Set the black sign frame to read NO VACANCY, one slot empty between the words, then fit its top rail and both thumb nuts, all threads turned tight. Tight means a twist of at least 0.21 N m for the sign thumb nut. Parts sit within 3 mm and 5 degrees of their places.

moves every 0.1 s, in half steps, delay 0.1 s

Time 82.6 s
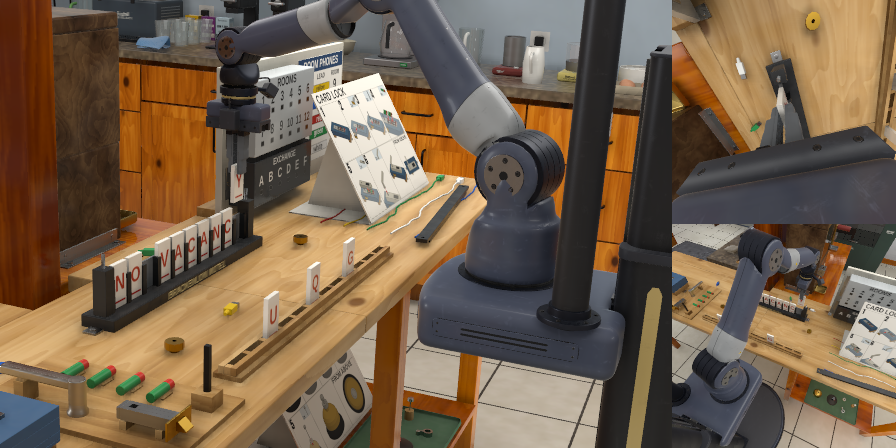C517 R460611707500600500592501461007e523520662

R502498498
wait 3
R504498497
hold
hold
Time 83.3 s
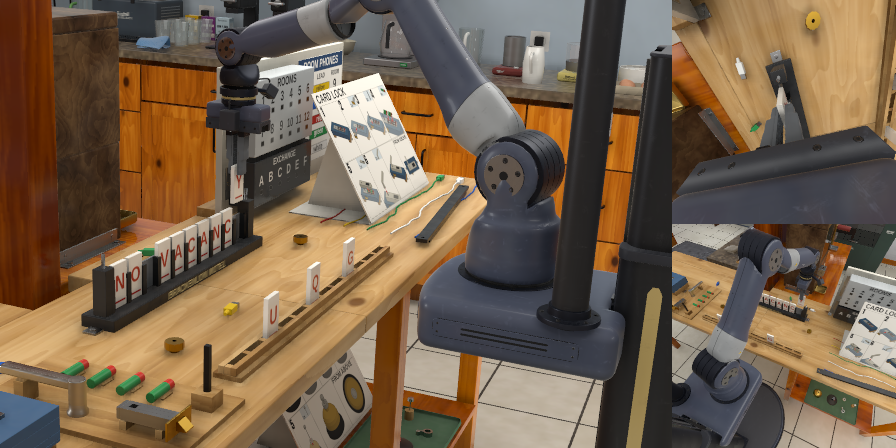C517 R460611706499600500592501461007e523520662

hold
R502508500
R502518498
R502524498
R502524500
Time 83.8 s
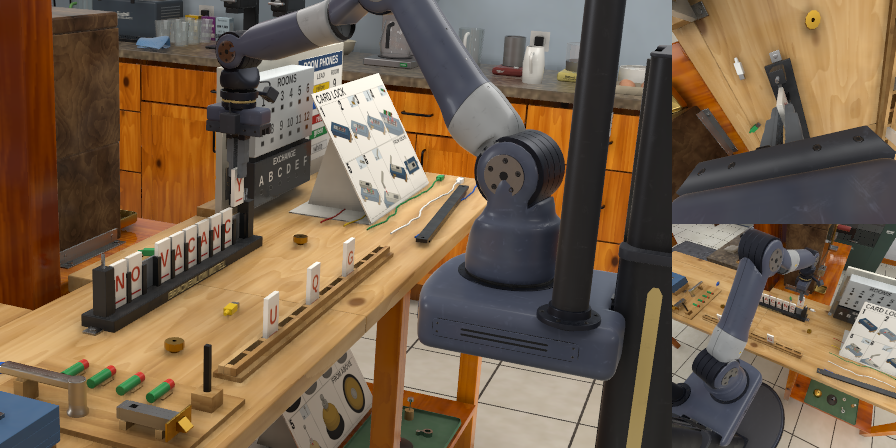C517 R460614706500600500592500461007e522521662

R502524500
R502524500
R502532500
R502540500
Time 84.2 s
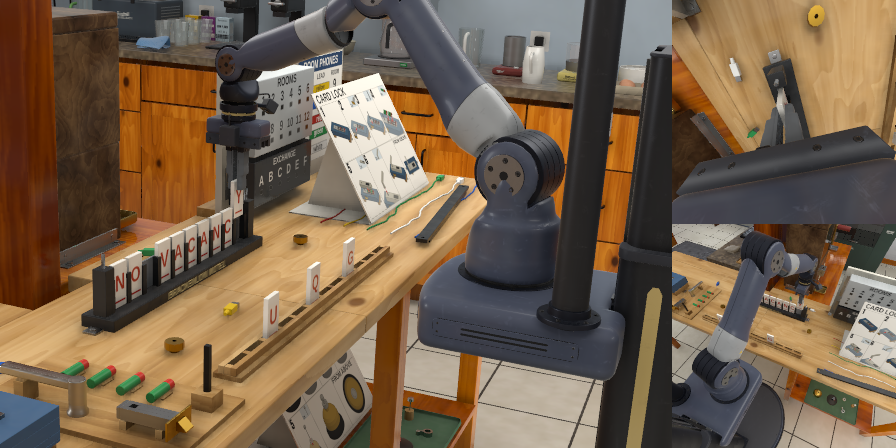C517 R460620706500600500592500461007e521523664

R502542500
R502540500
R502528500
R502516500
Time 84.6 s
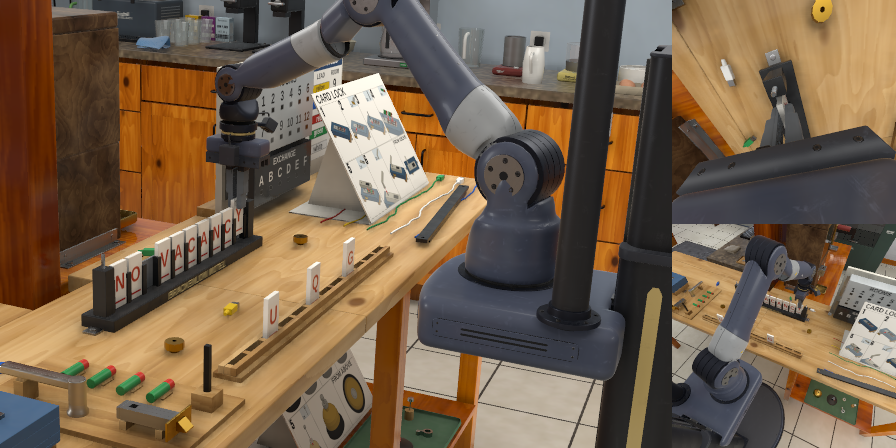C517 R460629706500600500592500461007e518527665

R502506500
hold
hold
R502500500500500500519
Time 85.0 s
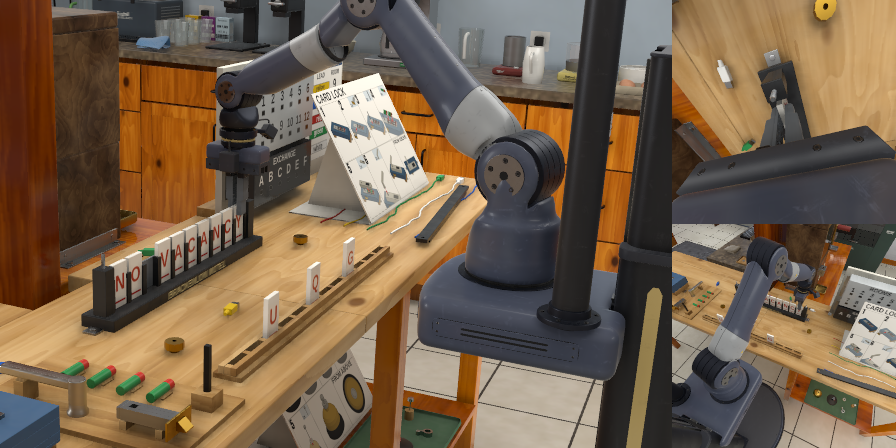C517 R460631706500600500592501461007e518527665

hold
R502500500
hold
hold
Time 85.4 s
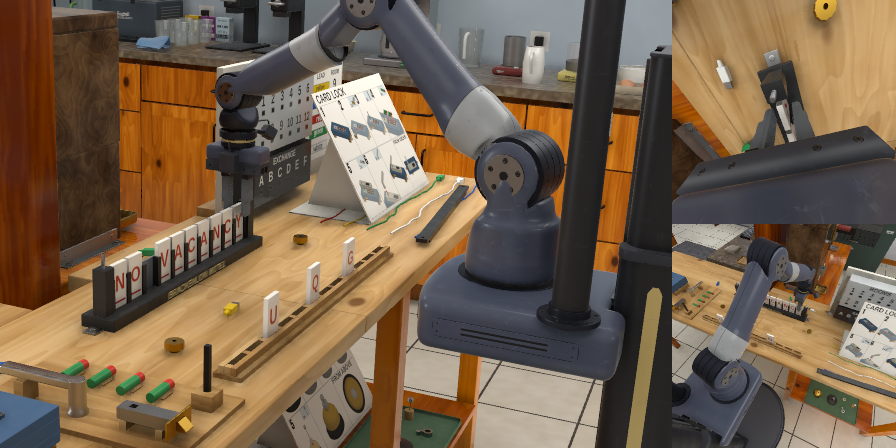C517 R460631706500600500592500461026e518527665

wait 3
R502484500500500500516
R504470501
R519458503
R540454507
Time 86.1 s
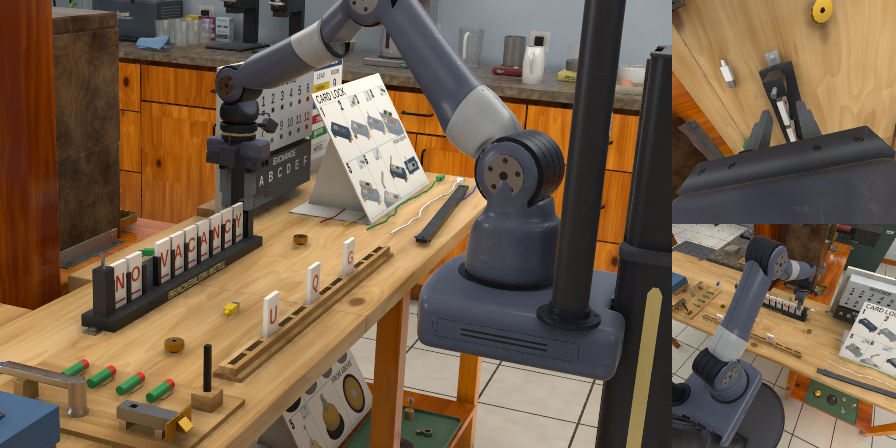C517 R461626706500600500592500461042e520524664

R570462513500498500500
R593478519500496500500
R604490523500496500500
R606496523500496500500
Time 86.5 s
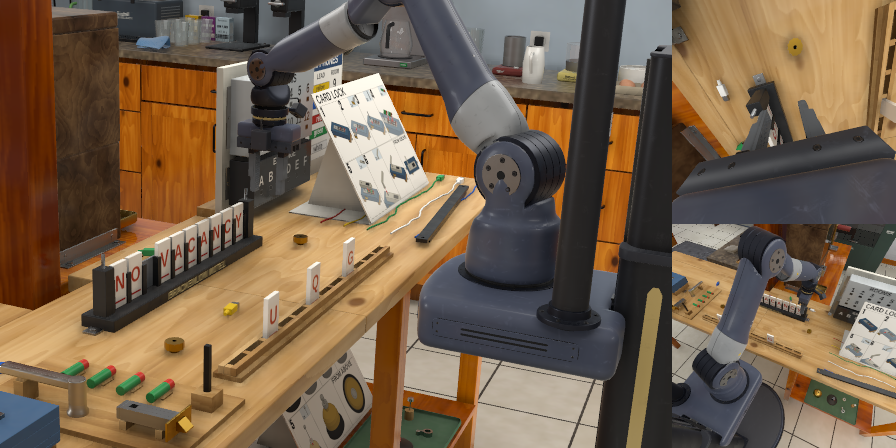C517 R479620710499600500593501463042e532515664

R608498522
R606498521500498500500
R606498521500496500500
R606498523500496498500
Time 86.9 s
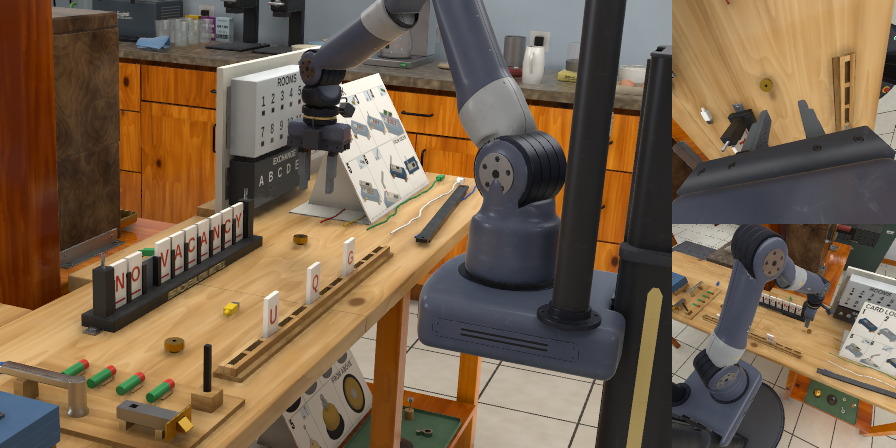C517 R503620715499600500594501465042e544509664

R606498523
R604498521500498498500
R604496521500496500500
R606498521
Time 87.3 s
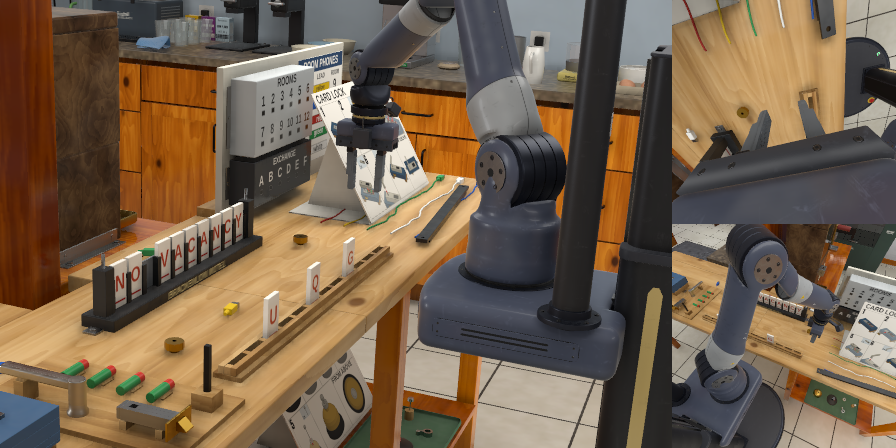C517 R526620720499600500595501468042e555506664

R599498520502498498500
R589498518502496498500
R566498514
R540500509
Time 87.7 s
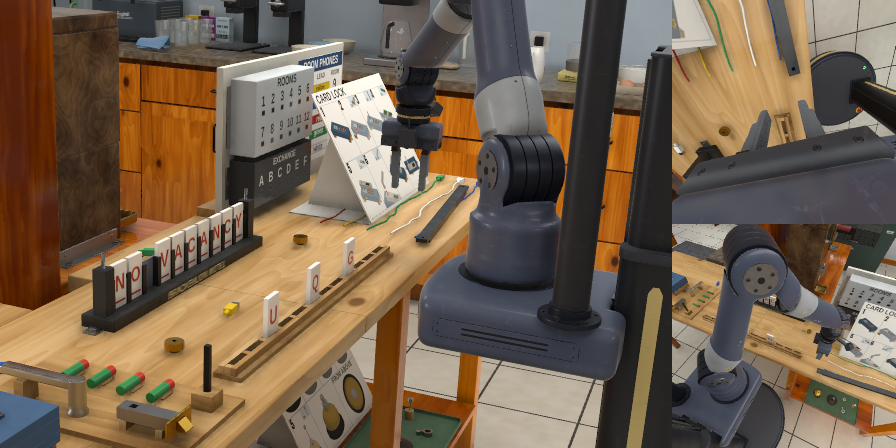C517 R545619723499600500595501470042e563504664

R519500504
hold
hold
hold
hold
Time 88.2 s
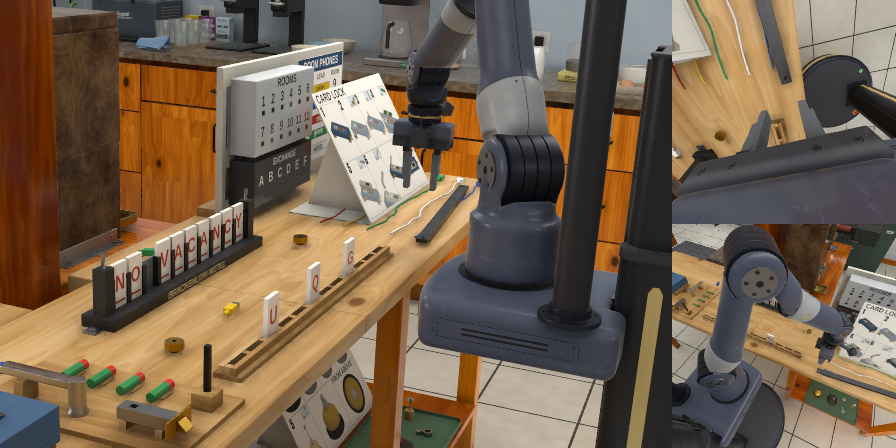C517 R547620724500600500595500470042e564504664

hold
R498500498
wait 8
R505500513
R512502530
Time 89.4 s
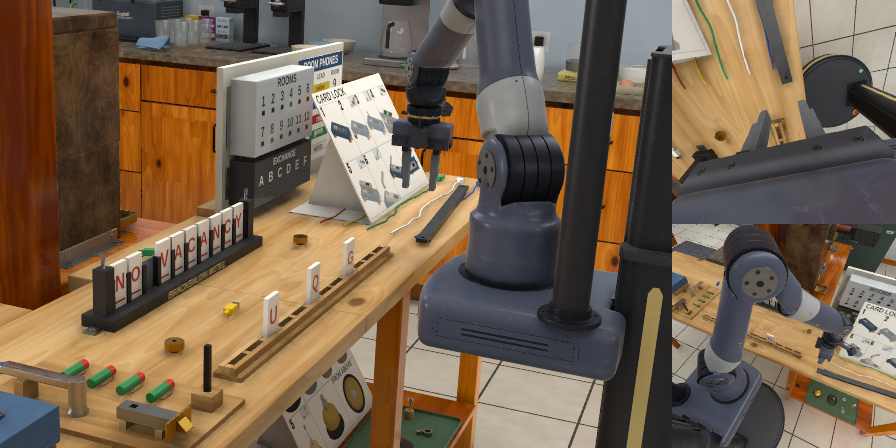C517 R547620724500600500595500470042e564505665

R521506557
R529508578
R534508591
R537508599
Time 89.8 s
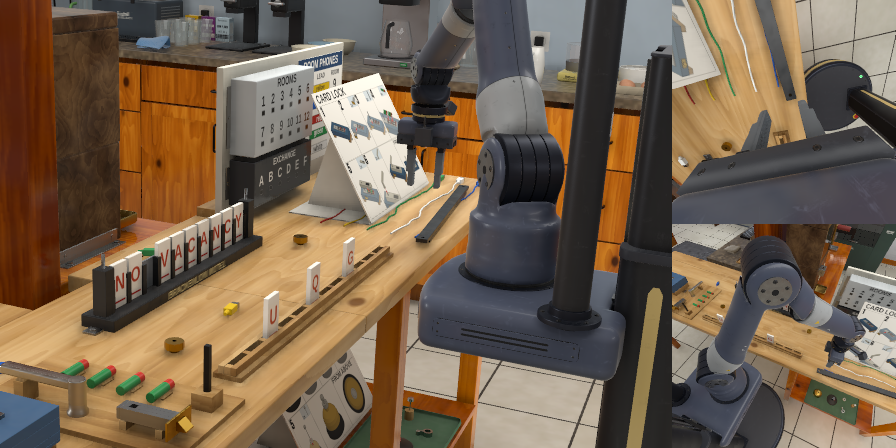C517 R552621738500600500595500470042e565511676

R538508601
R536510601
R536514601
R535518599
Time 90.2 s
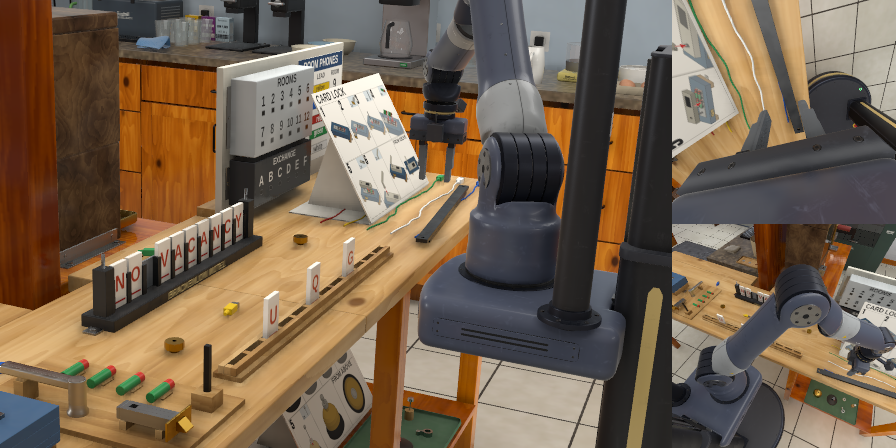C517 R560623761500600500595500470042e568523691

R536528595
R533542585
R522560563
R513570538
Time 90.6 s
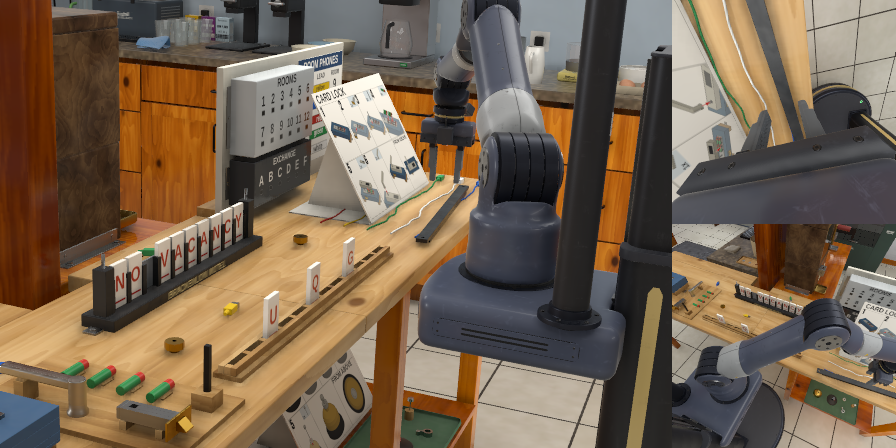C517 R568631781500600500595500470042e571540705

R507558515
R500538502
R498518498
hold
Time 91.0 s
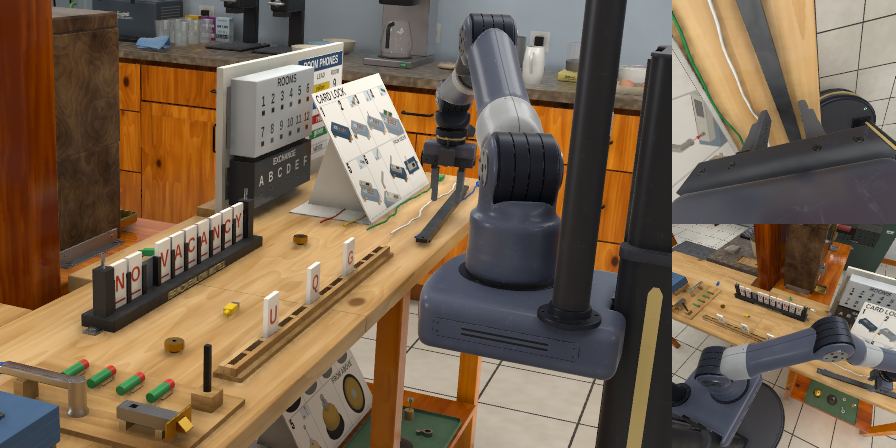C517 R569642784500600500595500470042e571547709

hold
hold
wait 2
R501496496
hold
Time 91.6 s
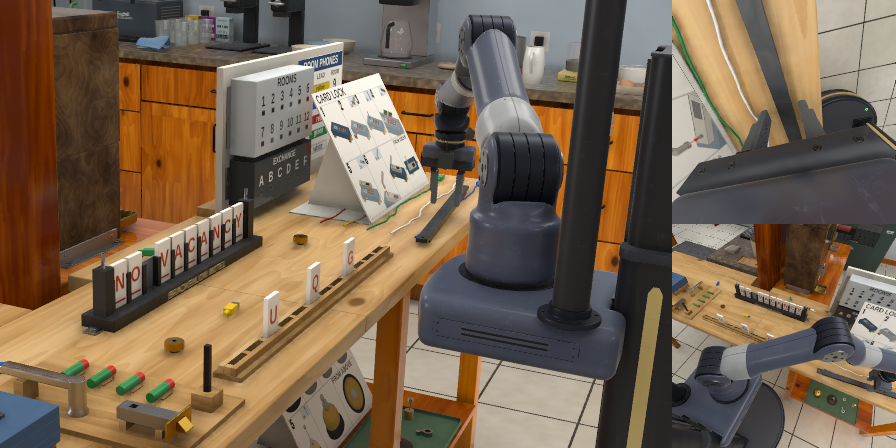C517 R569642784500600500595500470042e571546708

hold
hold
R500514498
R500526498
R500528498
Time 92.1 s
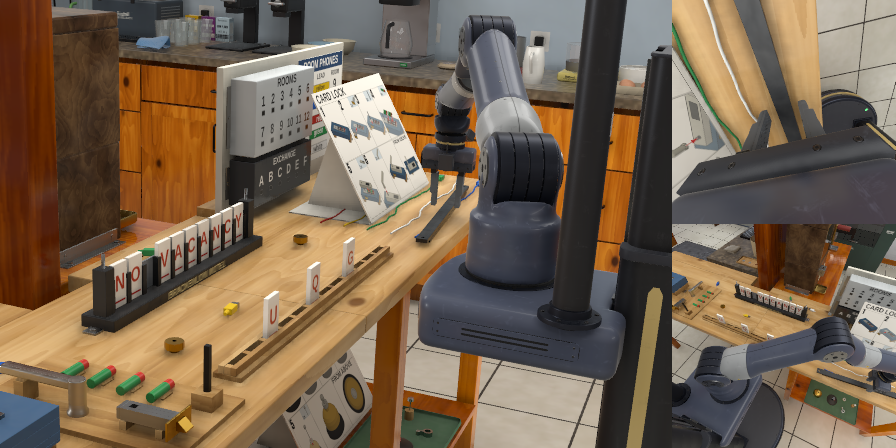C517 R569645784500600500595500470042e571548709

R500520498
R500510498
hold
hold
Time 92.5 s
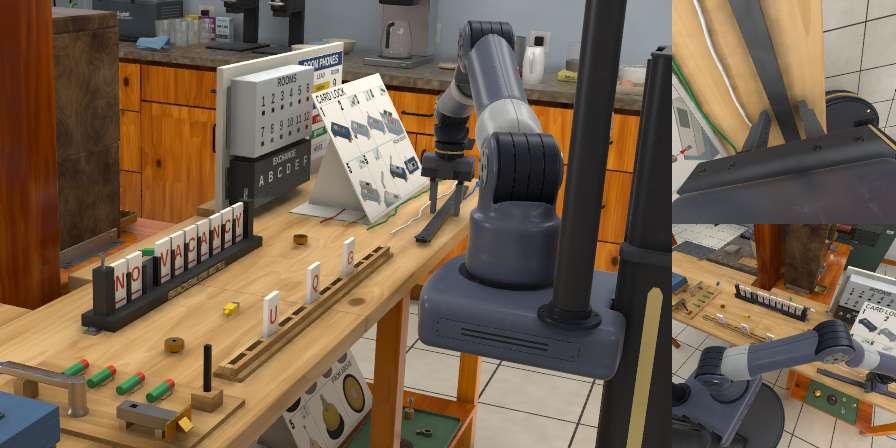C517 R569648784500600500595500470042e571549710

R500498498500500500460
R500498498500500500460
R502498498500500500460
hold
hold
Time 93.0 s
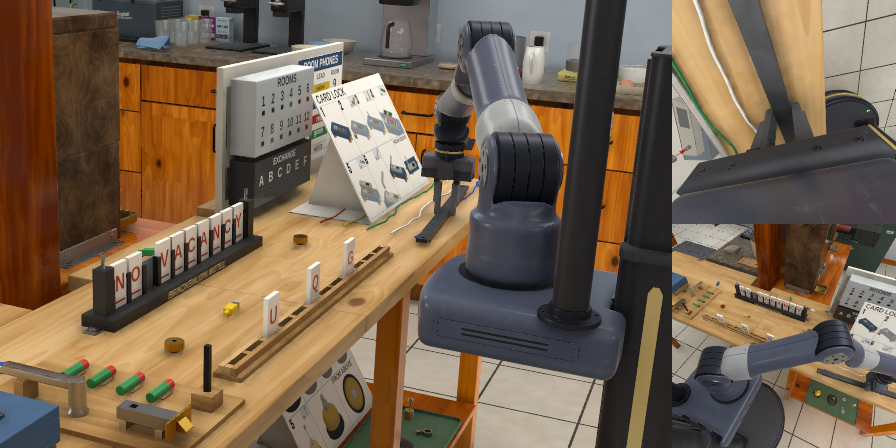C517 R569648784500600500595500470024e571549710

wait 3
R500488498
R500472498
R500446500
R500422500
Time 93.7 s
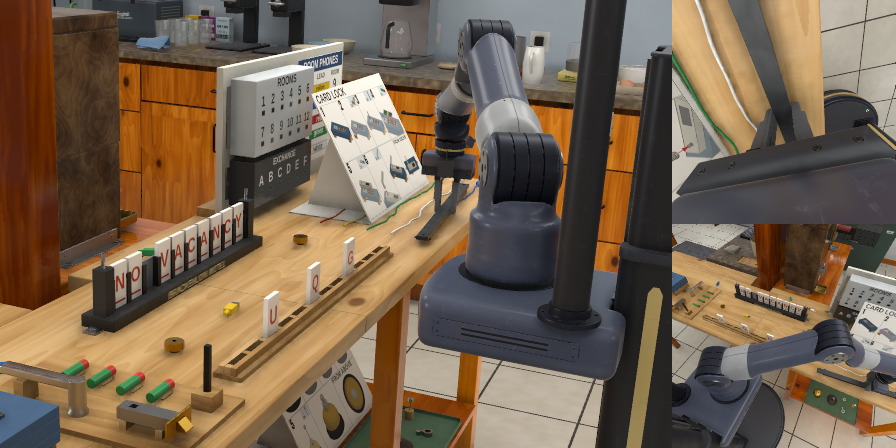C517 R569644784500600500595500470024e571546709

R497402496
R492394491
R484400479
R475414464
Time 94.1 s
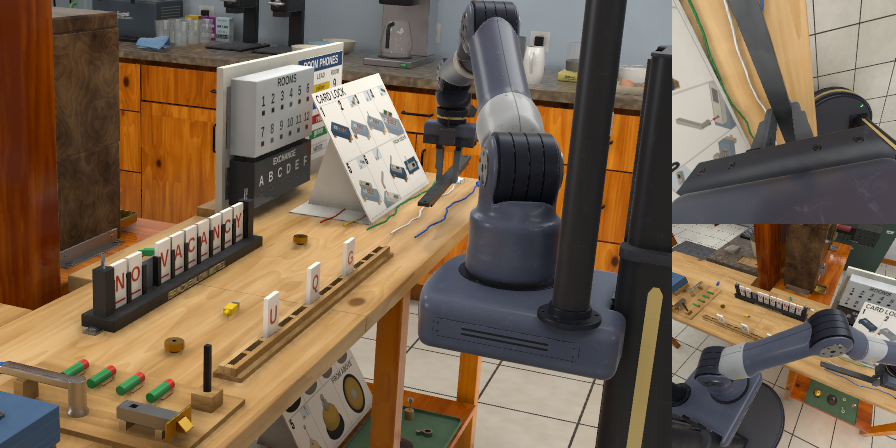C517 R568624783500600500595500470024e571535702

R461442446
R450470432
R442488419
R437494414
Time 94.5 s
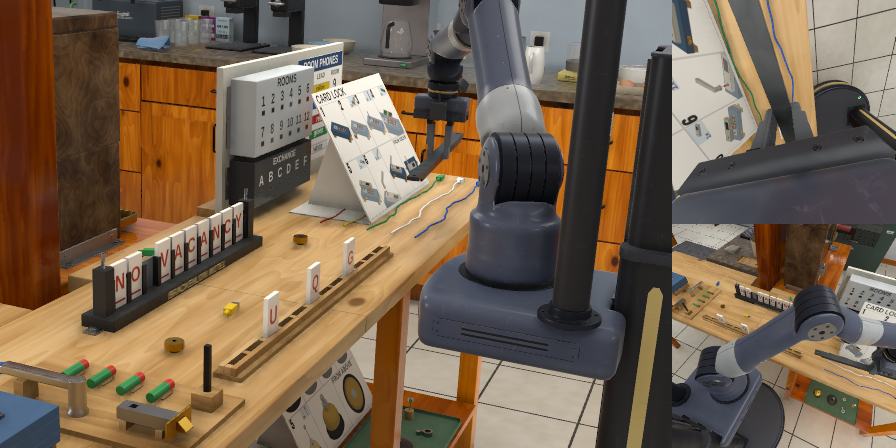C517 R559614770500600501595500469024e566522691

R434496413
R436496412
R436496412
R434494411
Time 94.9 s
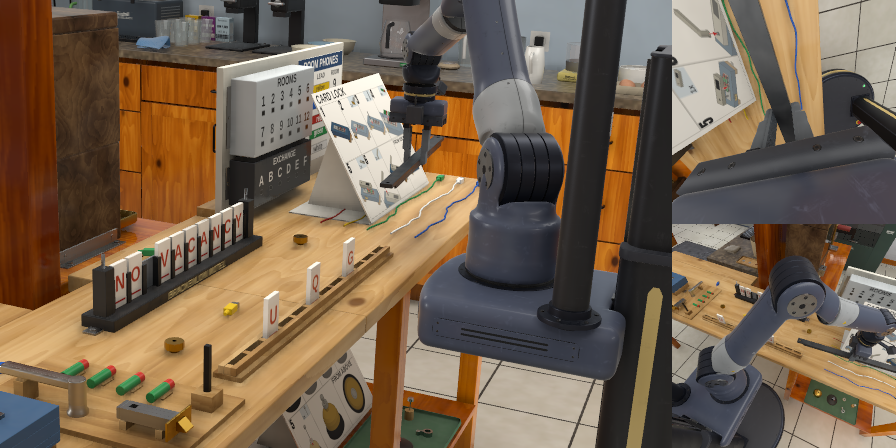C517 R544614751500600501595500469024e561513678

R434496413
R436496412
R437496414
R436496412
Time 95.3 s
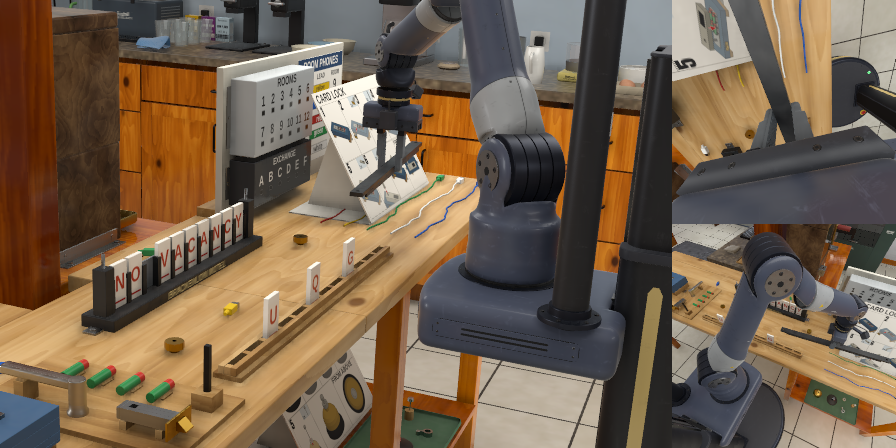C517 R530614732500600501595500469024e556507667

R435496415
R435496415
R431498417
R427498418
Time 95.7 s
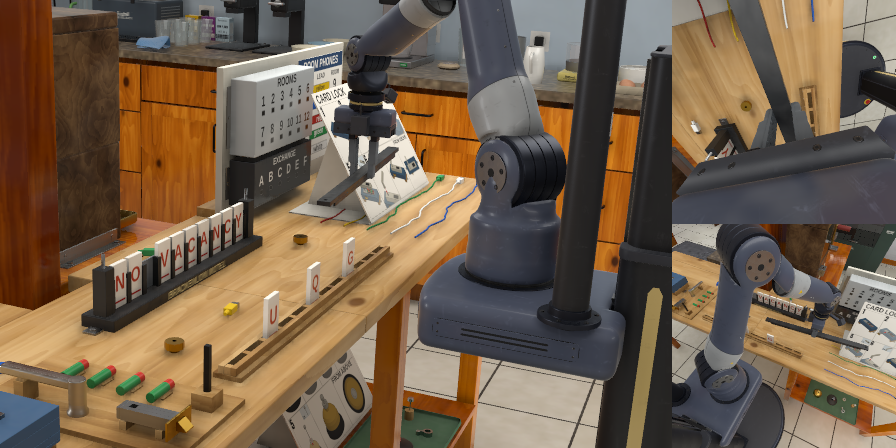C517 R515613713500600501595500469024e552504657

R426498422
R423496427500502500500
R419496430
R416498433498502500500
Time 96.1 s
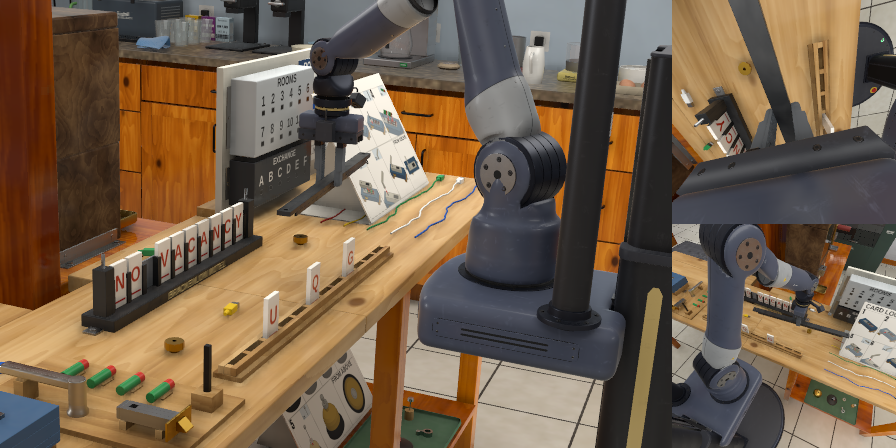C517 R498613697500600501595500468024e546504651

R413498437498504500500
R410498442
R408498442500502502500
R408498444500504502500
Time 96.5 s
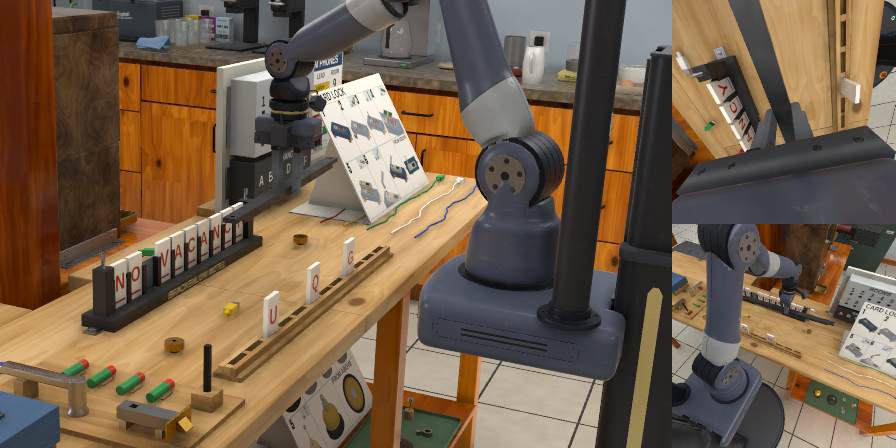C517 R478613683501600501594500466024e536507648

R408498444500504500500
R410498446500504500500
R408498444
R412498445500502502500
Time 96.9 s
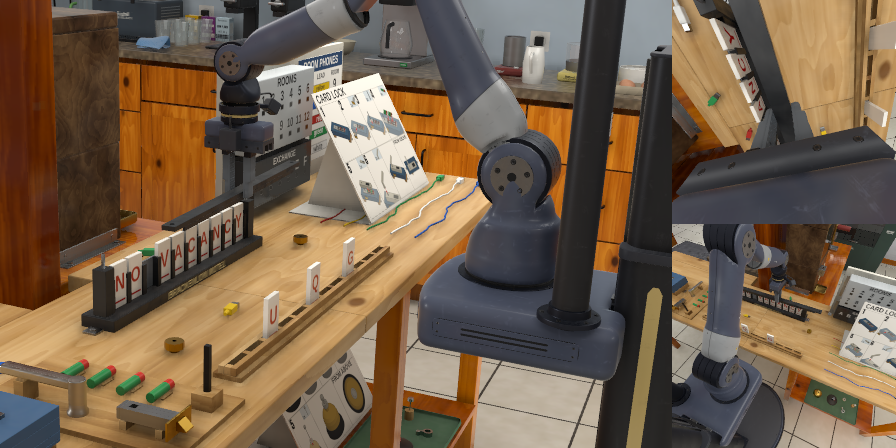C517 R458614671501600501593500463024e524513644

R422506452500504502500
R438512461
R461518477
R484518491500500500500
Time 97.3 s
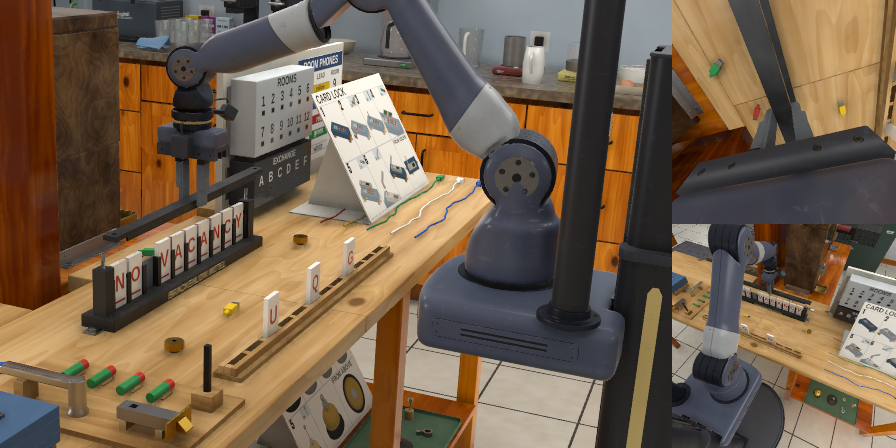C517 R442616661500600501592500461024e514520641

R498508498
hold
hold
R502498502
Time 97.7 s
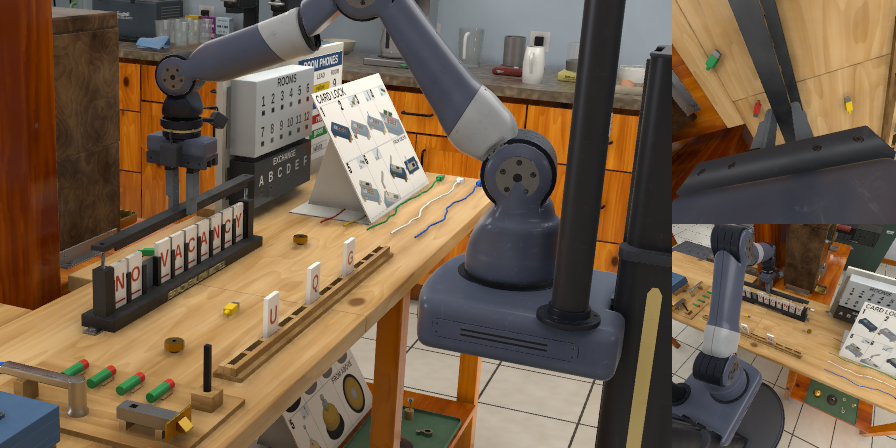C517 R440618660501600501592500461024e513521641

hold
hold
R504496501
R505496503
hold
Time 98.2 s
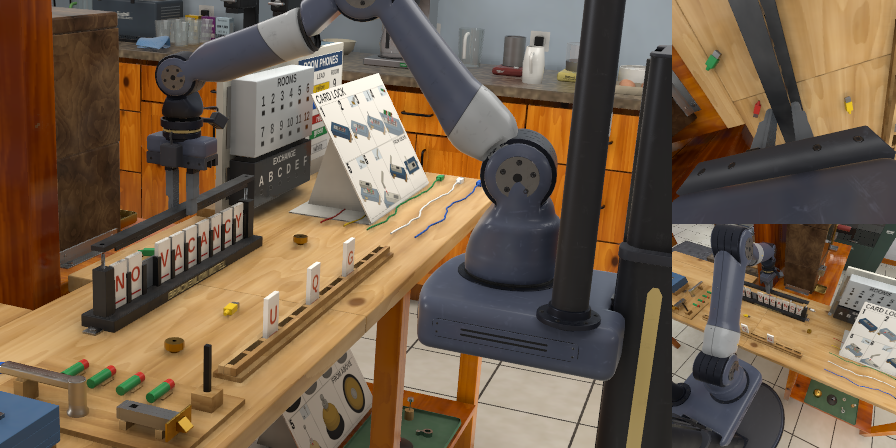C517 R440618660501600501592500461024e513521641

hold
hold
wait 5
R504502501
R504506501
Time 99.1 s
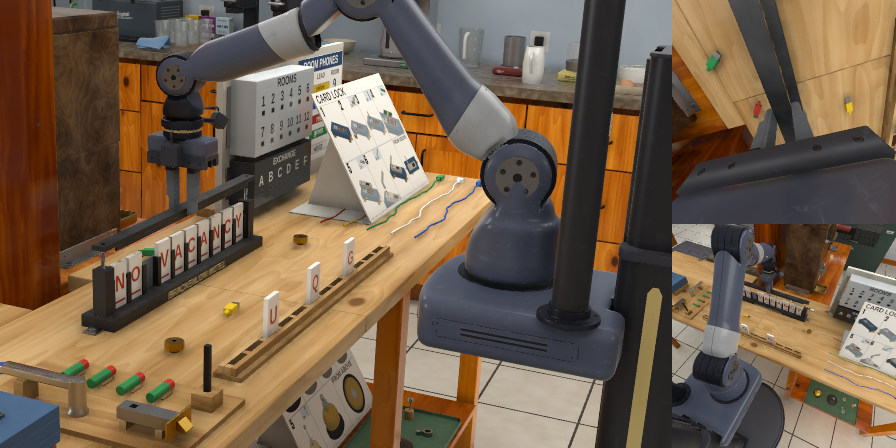C517 R440619661501600501592500461024e513522642

R504506499
R502504500
R502506500
R500506502
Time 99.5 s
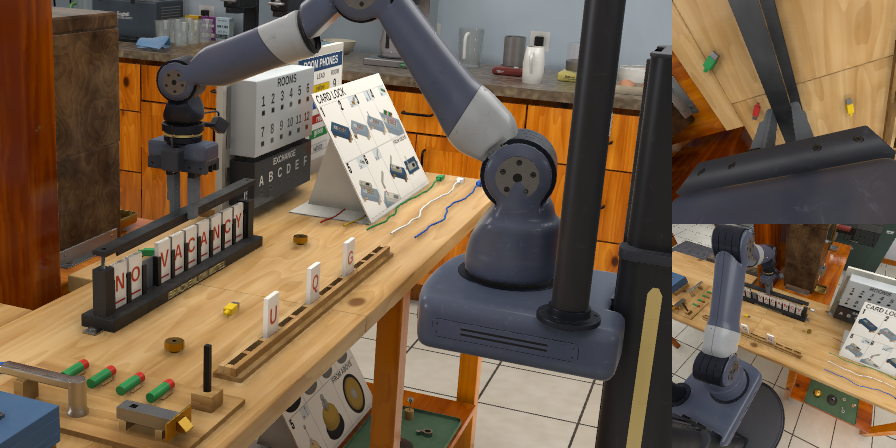C517 R441621661501600501592500461024e512522642

R500506502
R502506502500500502500
R504512501
R504516501498500500500
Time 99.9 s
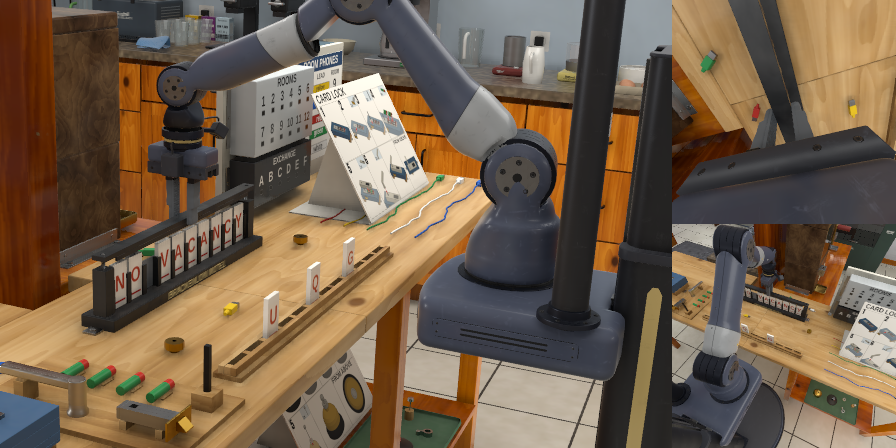C517 R440623661500600501592501461024e511523642

R502516502
R502512502500500500500
R502506502
hold
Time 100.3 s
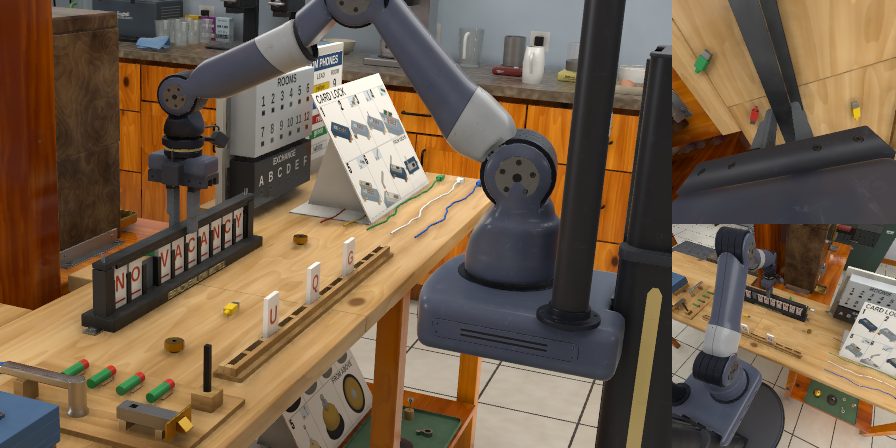C517 R440627661500600500592500461024e510524643

R502498502
hold
R502500502500500500518
hold
R504498499
